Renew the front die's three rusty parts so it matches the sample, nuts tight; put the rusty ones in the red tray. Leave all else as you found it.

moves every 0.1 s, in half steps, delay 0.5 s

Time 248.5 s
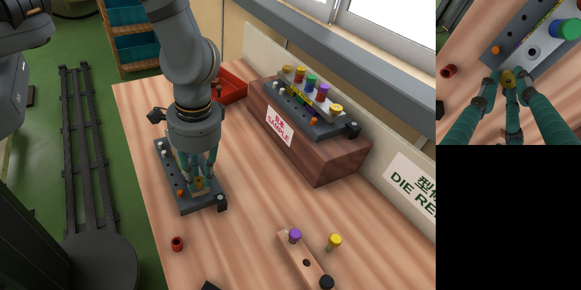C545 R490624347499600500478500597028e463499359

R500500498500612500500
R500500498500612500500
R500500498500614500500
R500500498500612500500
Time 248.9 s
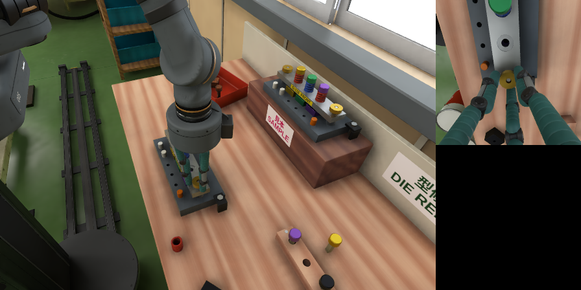C545 R490624347499600500557500582028e460501360

R500500498498612500500
R498500498498612500500
R498500498500614500500
R498500498500612500500
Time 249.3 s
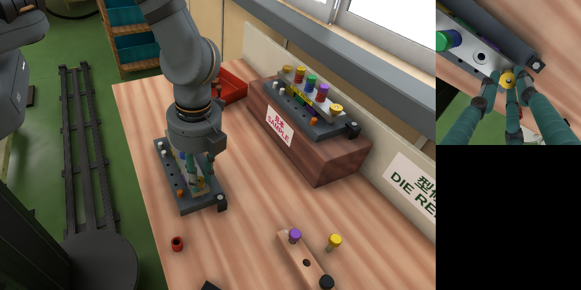C545 R490624348499600500599501512028e459502361

R498500500498602500500
R498500500500590500500
R498500500500554500500
hold
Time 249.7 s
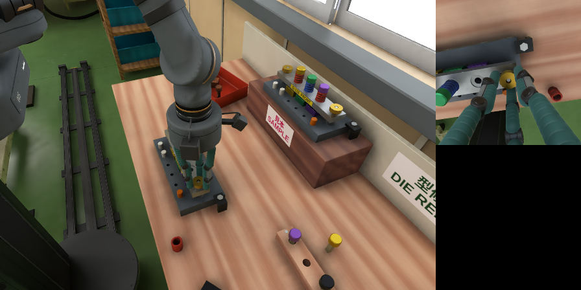C545 R490624347499600500568501427028e458503361

hold
hold
R498500500500498500510
R498500500500492500500e494504504
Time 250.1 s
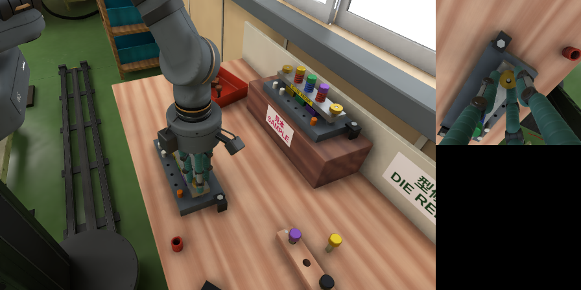C545 R490624347500600500510500401028e457504362

R498500500500462502500
R500500500500430500500
R502500500500406500500
R500500500500392500500
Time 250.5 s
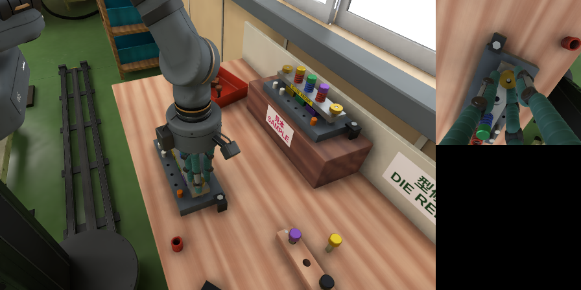C545 R490624347500600500502500400028e457504362

R500500500500388500500
R500500500500388500500
R500500500500386500500
R502500500500388500500
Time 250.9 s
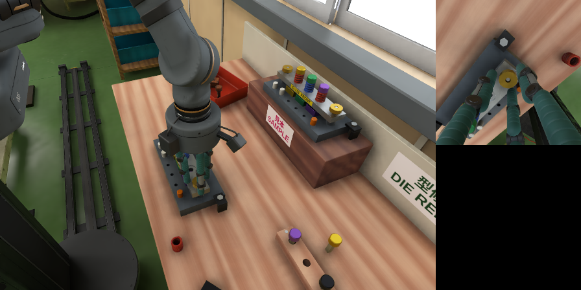C545 R490624347500600500537500407038e457504362

R500500500500388500500
R500500500500386500500
R500500500500386500500
R500500500500388500500e502496498
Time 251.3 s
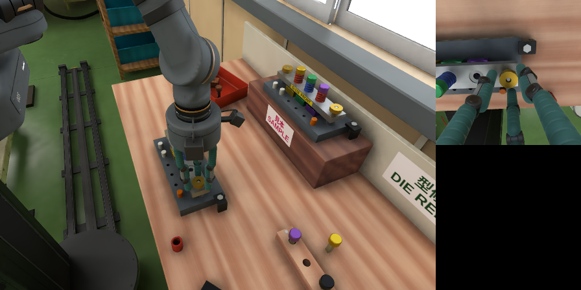C545 R490624347499600500594501465038e459503361

R500500500500388502500
R500500500500386502500
R500500500502386500500
R500500500502388500500
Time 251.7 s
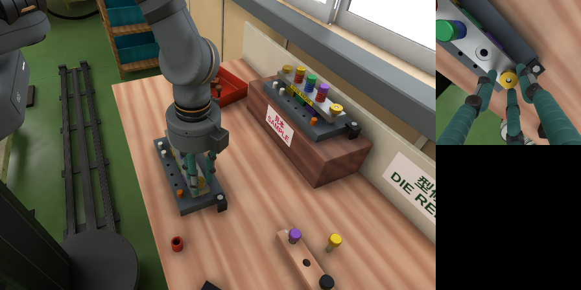C545 R490624347500600500584500555038e460501360

R500500500500388500500
R500500500500386500500
R500500500500388500500e502496498
R500500500500388502500
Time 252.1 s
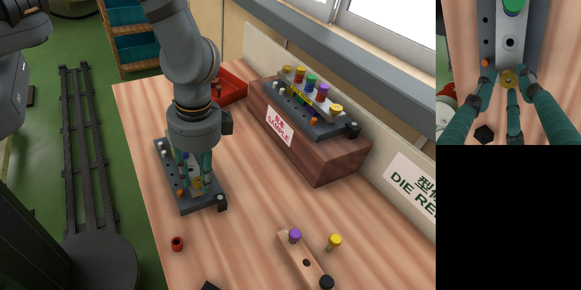C545 R490624347499600500525501597038e461500360

R500500500500388500500
R500500500500386500500
R500500500500388500500
R500500500500388500500
